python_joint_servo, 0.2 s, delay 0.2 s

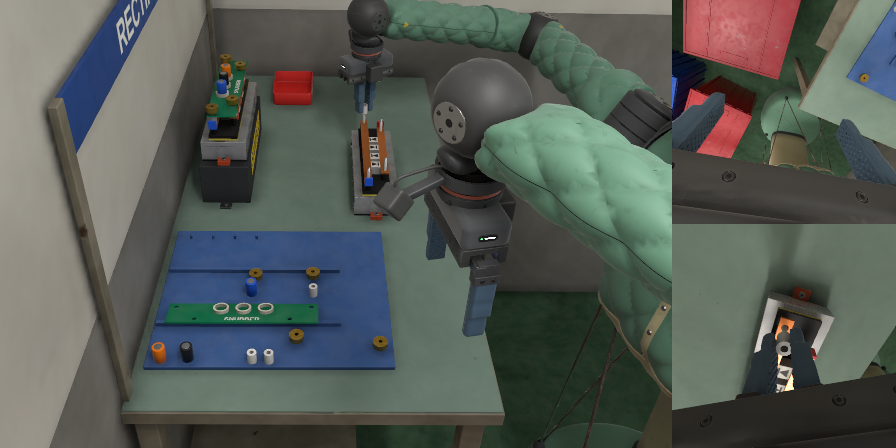R joints 120 101 -105 120 -88 105 -88, 485 -649 118, 0 0 -100, -95 -32 0, 14. L joints 135 50 -105 114 -56 97 -117, 606 208 368, 0 0 -100, 0 -100 0, 110. Torso joints 508. Base. Camera 853 729 876, -17 -77 -61, -98 21 2
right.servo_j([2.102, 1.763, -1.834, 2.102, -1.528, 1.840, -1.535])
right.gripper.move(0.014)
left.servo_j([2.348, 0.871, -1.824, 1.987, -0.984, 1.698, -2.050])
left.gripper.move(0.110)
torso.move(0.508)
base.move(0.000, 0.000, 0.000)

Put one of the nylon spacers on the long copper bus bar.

right.servo_j([2.097, 1.764, -1.836, 2.104, -1.531, 1.834, -1.535])
right.gripper.move(0.000)
